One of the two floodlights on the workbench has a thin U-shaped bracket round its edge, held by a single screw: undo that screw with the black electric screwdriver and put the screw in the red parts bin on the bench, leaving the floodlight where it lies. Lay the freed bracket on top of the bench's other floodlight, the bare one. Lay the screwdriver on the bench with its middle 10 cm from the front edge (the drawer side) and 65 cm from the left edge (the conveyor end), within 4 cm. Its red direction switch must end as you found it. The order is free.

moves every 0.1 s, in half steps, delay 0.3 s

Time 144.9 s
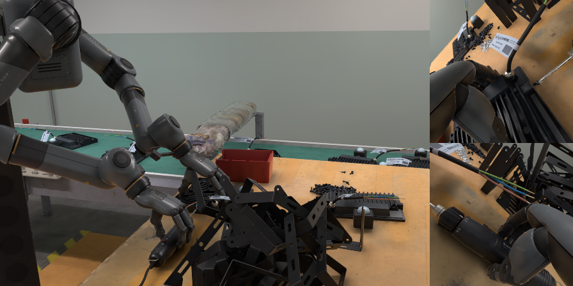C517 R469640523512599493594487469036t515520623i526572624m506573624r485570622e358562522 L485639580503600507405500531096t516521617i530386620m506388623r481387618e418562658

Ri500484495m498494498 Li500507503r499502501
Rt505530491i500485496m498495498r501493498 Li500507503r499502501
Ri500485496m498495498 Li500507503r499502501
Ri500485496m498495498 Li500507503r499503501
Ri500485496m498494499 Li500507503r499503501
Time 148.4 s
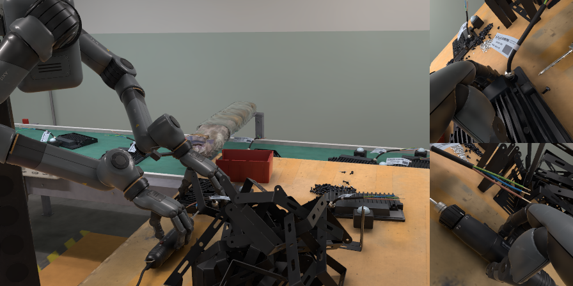C517 R469640521512599493594487469036t518520623i526573624m506573623r485569621e358561521 L485639580503600506405500531096t516521617i530386620m506388623r481387618e418562658

Ri500483496m498494499 Li500507503r499503501
Ri500483496m498494498 Li500507503r499502501
Ri500483496m498494498 Li500507503r499502501
Rt501529491i500483496m498495498 Li500507503r499502501
Ri500483496m498495498 Li500507503r499503501
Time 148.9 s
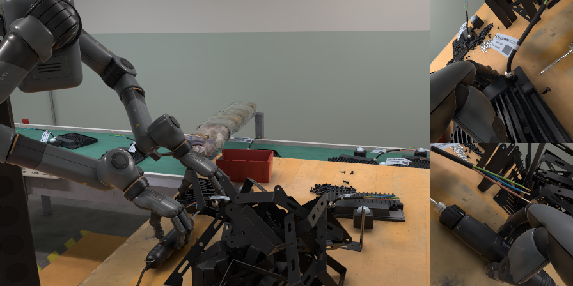C517 R469640521512599493594487468036t518520623i526573624m506573624r485569621e358561521 L485639580503600506405500531096t516521617i530386620m506388623r481387618e418562658

Rt500529491i500483496m498495498 Li500507503r499503501
Ri500483496m498494499 Li500507503r499503501
Ri500483496m498494499 Li500507503r499502501
Ri500483496m498494499 Li500507503r499502501
Ri500483496m498494498 Li500507503r499502501
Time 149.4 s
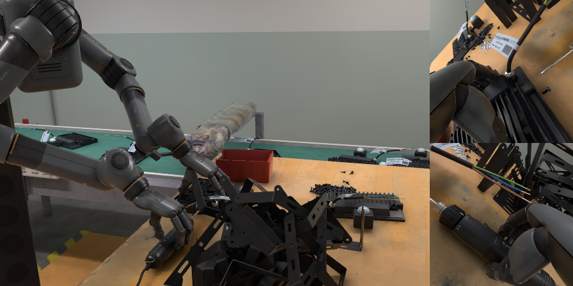C517 R468640521512599493594487468036t518520623i526573624m506573623r485569621e358561521 L485639580503600506405501531096t516521617i530386620m506388623r481387618e418562658

Ri500483496m498494498 Li500507503r499503501
Ri500483496m498494498 Li500507503r499503501
Ri500483496m498494498 Li500507503r499503501
Ri500483496m498494498 Li500507503r499502501
Ri500483496m498494498 Li500507503r499502501
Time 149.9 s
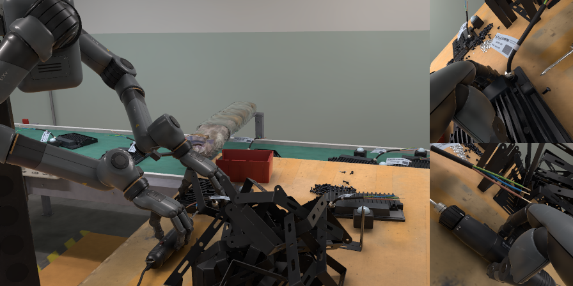C517 R468640521512599493594487468036t517520623i526573624m506573624r485569621e358561521 L485639580503600506405501531096t516521617i530386620m506388623r481387618e418562658

Ri500483496m498494498 Li500507503r499502501
Ri500483496m498494499 Li500507503r499503501
Ri500483496m498494499 Li500507503r499503501
Rt500529491i500483496m498494498 Li500507503r499503501
Ri500483496m498494498 Li500507503r499502501
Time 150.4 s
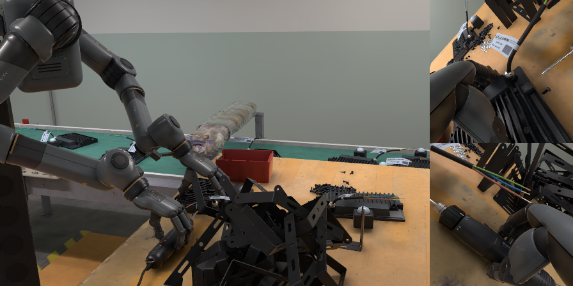C517 R468640521512599493594487468036t517520623i526572624m506573624r485569621e358561521 L485639580503600506405501531096t516521617i530386620m506388623r481387618e418562658

Ri500483496m498494498 Li500507503r499502501
Ri500483496m498494498r501493498 Li500507503r499502501
Ri500483496m498494498r501493498 Li500507503r499503501
Ri500483496m498494498r501493498 Li500507503r499503501
Ri500483496m498494498r501493498 Li500507503r499503501
